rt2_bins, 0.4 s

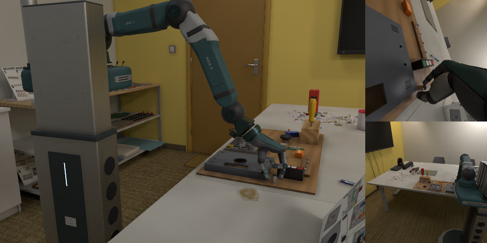R 32 -649 33, -31 -18 -93, 37 -93 5, 12, tips 15 27 125, 15 66 126, 7 43 74. Base. Camera -902 -705 416, 91 35 -22, 36 -93 -1

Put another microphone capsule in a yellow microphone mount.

0 128 128 128 128 128 128 252 128 134 128 128 121 128 128 128 128 128 128 128
